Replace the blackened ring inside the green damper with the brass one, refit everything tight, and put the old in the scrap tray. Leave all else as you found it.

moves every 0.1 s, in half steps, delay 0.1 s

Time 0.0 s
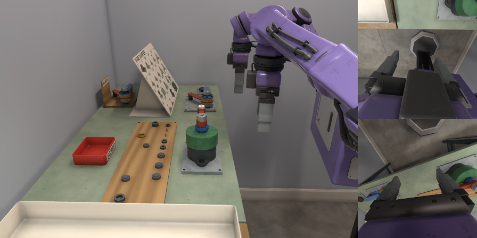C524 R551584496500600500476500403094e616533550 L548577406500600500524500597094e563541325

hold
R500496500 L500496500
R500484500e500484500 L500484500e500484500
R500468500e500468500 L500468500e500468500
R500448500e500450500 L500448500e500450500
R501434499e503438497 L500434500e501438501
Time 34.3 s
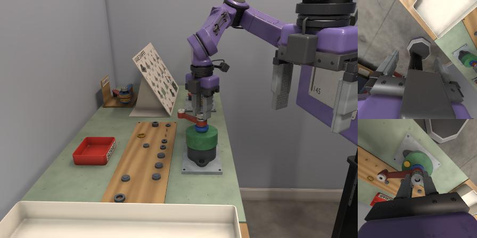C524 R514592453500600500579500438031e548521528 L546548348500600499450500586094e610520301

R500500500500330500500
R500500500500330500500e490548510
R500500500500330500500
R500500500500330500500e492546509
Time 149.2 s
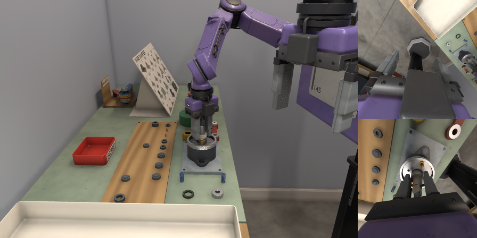C524 R514610453500600500587500549045e545521523 L546548348500600499450500586094e610520300

hold
R500498500
R500486500
R500466500
R500432500
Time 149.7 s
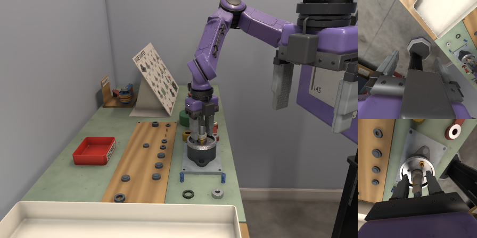C524 R514609453500600500587500549045e545521523 L546548348500600499450500586094e610519300

R500400503500498500500e529464519
R496382516500486500500
R490384534500470500509
R478420567500440500500
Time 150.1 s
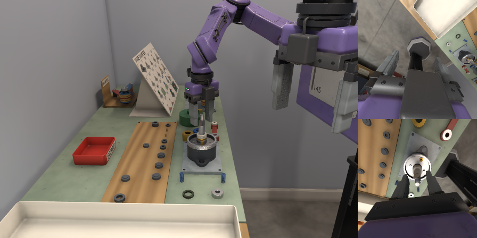C524 R514595454500600500586500551050e549516525 L546548347500600500450500586094e610519300

R467462596500412500500
R461520620500390500500e535576585
R458566628500382500500e532596583
R461606623501388499500
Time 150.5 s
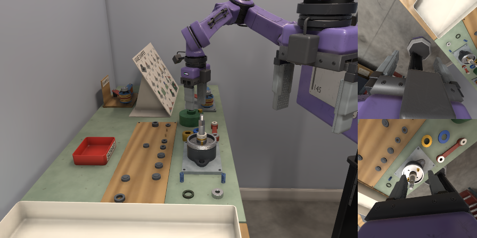C524 R509591470500600499549501587054e556523539 L546548347500600500450500586094e610519300

R466628608503402500500
R474626580501426501500
R484612551501450501500
R492584528
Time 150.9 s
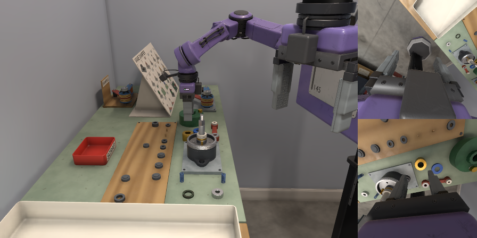C524 R504607484500600500509500600054e559533544 L546548348500600500450500586094e610519300

R497558511
R499534504
R500518500500498500500
R500508500
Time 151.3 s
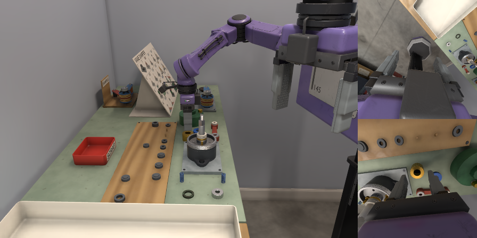C524 R504617486500600500501500600054e558537545 L546548348500600499450500586094e610519300

hold
hold
hold
R500512500
R501524499
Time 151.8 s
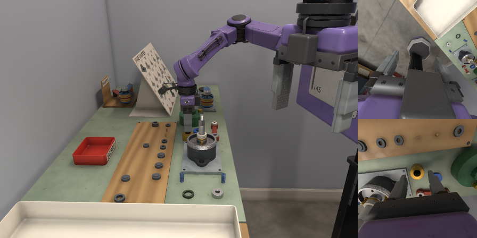C524 R504617486500600500500500600054e558537545 L546548348500600499450500586094e610519300

R501538499
R500542500e491516495
R500536500e493516496
R500526500e497514500
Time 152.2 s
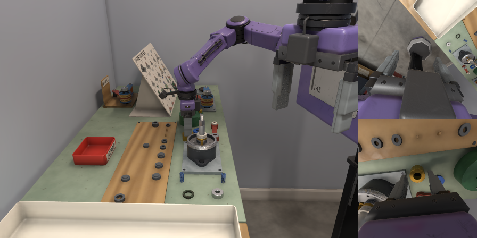C524 R504623486501600500500500600054e557539544 L546548348500600500450500586094e610520300

hold
R500506500500500500477
hold
R500500500
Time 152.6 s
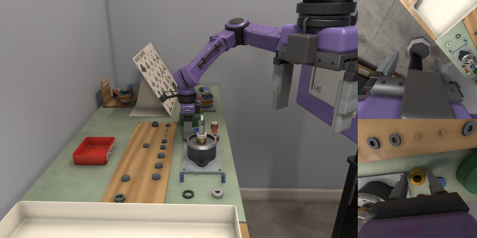C524 R504625486500600500500500600041e556540544 L546548348500600499450500586094e610519300

hold
R500498500
R500486500
R500470500
R501436499
R503404494500496500500
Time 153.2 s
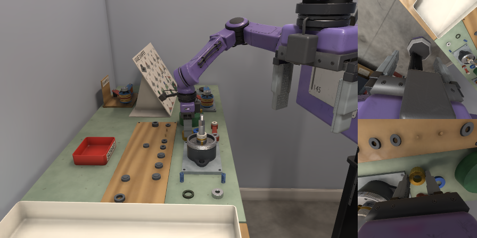C524 R504623486500600500500500600041e557540544 L546548348500600499450500586094e610519300

R508374480500482500500
R513358460500464500500
R521354434500440500500e494452483
R527358413500420500500e481450468
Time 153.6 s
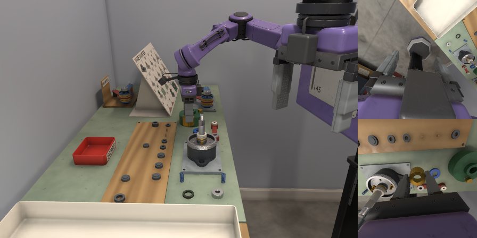C524 R505602482500600500487500599041e559532544 L546548348500600499450500586094e610519300

R535370393500400500500e468450453
R541386382500390500500e460452443
R539416383500390500500
R537450394500402500500
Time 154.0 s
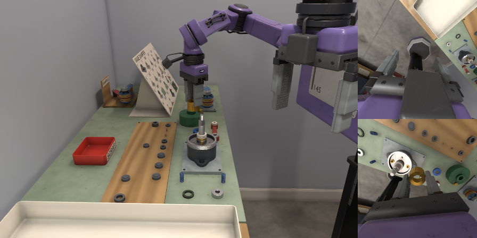C524 R510584465500600500438500578041e553525537 L546548348500600499450500586094e610519300

R528486419500424500500
R521508443499446499500
R513514466499468499500
R508510483499482499500
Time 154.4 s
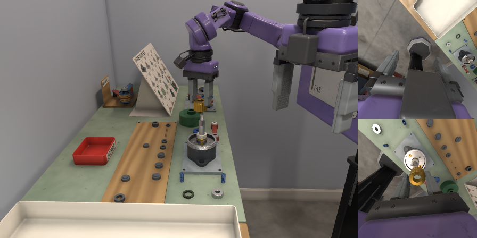C524 R514582455500600500416500554041e549524531 L546548347500600499450500586094e610519300

hold
hold
hold
hold
R500508500
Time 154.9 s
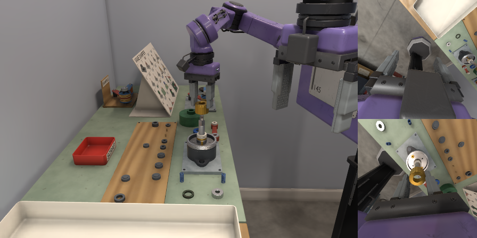C524 R514583453500600500413500549041e548524530 L546548348500600499450500586094e610519300

R500520500
R500542500
R500562500
R500578500
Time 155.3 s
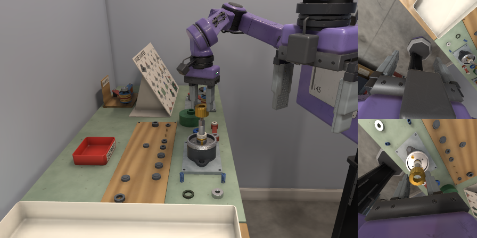C524 R514588453500600500413500549041e547526530 L546548348500600500450500586094e610519300

R500588500e486544500
R500586500
R500578500
R500562500
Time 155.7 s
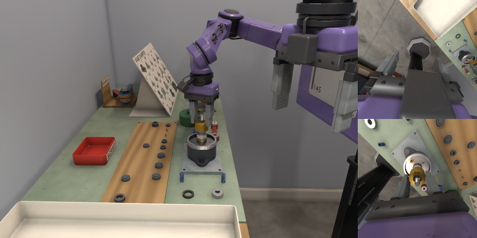C524 R514601453501600500413500549041e545532530 L546548348500600499450500586094e610519300

R500544500
R500528500
R500514500500506500500
R500506500500534500500
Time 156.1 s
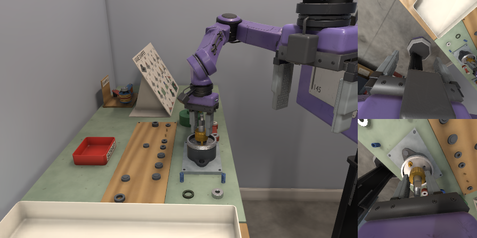C524 R514607453500600500413500549041e544535529 L546548348500600499450500586094e610519300

R500504500500572500500e501488499
R500502500500614500500
R501504499500642500500
R501504499500660500500e503466489
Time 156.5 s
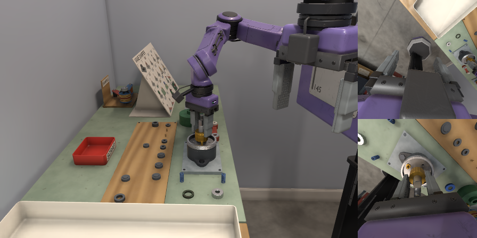C524 R514607453500600500444500583041e544532529 L546548348500600499450500586094e610519300

R501504499500668500500
R501504499500670500500e502464486
R501504499500672500500
R501504499500672500500e504458482
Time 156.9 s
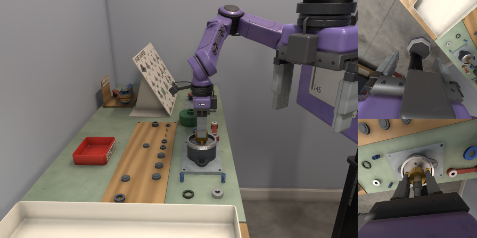C524 R514607453500600500528500596041e545526527 L546548348500600499450500586094e610519300

R501504499499672499500
R501504499499672499500
R501504499499672499500e508452472
R501504499499672499500
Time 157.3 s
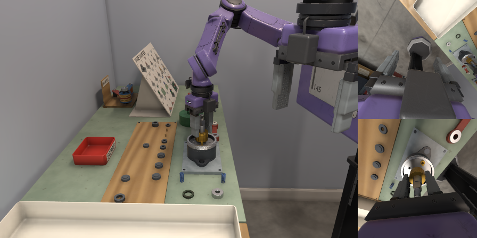C524 R514607453499600500588501548041e546520524 L546548348500600499450500586094e610519300

R500502500501672499500e509450464
R500502500501672499500
R500504500501672499500
R500502500499672499500e517442447
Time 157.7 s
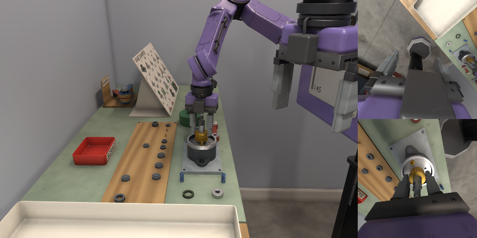C524 R514607453499600500592501461041e547512519 L546548348500600499450500586094e610519300

R500502500499672499500
R500502500499672499500e521446440
R500502500500672500500
R500502500500672500500e525448427
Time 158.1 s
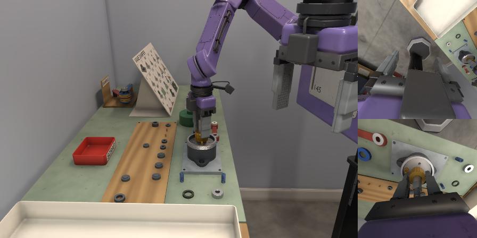C524 R514607453500600500527500404041e550503511 L546548348500600499450500586094e610519300

R500502500500668500500
R500502500500656500500
R500502500500636500500e524468434
R500502500500594500500
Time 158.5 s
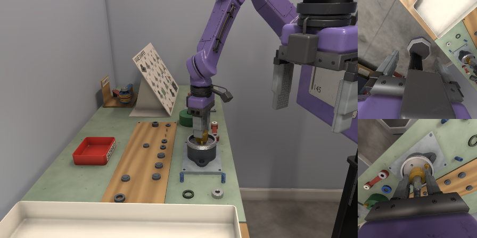C524 R514607453500600500437500422041e555494497 L546548348500600499450500586094e610519300

R500502500500554500500
hold
hold
hold
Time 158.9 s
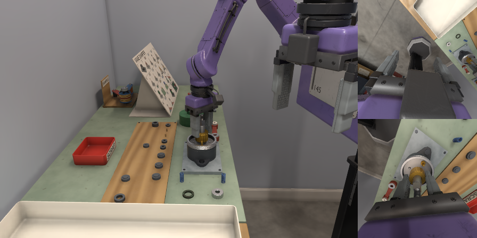C524 R514607453500600500421500439041e556492494 L546548347500600499450500586094e610519300

hold
R500502500500496500513
R500502500500490500500
R500502500500462500500
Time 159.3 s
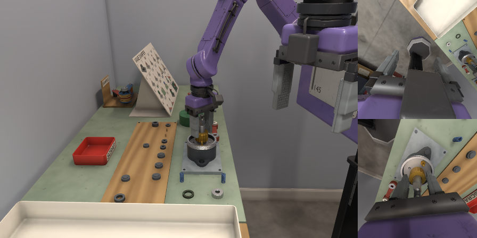C524 R514608453500600500420500439054e556492494 L546548347500600499450500586094e610519300

R500500500500426500500
R500500500500386500500e476530557
R500500500500356500500
R500500500500340500500e470552579
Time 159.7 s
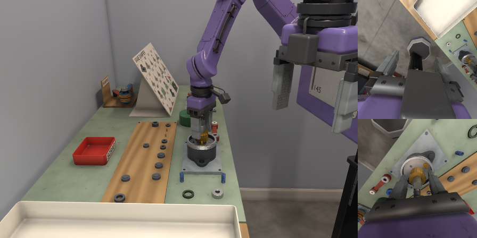C524 R514608453500600500449500414054e554494498 L546548347500600500450500586094e610519300

R499500501500332500500
R499500501499330501500e474560574
R499500501499330501500
R500500500499330501500e479562560
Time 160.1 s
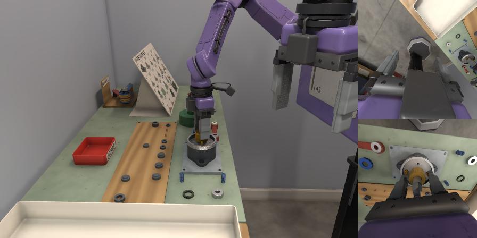C524 R514608453500600500543500410054e549504512 L546548348500600500450500586094e610519300

R500500500500330500500
R500498500501330501500e483562547
R500498500500330500500
R500498500500330500500
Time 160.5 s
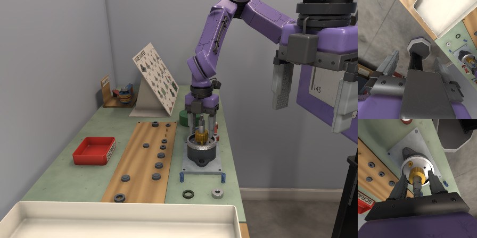C524 R514608453500600500597500477054e547513520 L546548348500600500450500586094e610519300

R500500500500330500500e490556534
R499500501499330501500
R500500500499330501500
R499500501499330501500e494550524
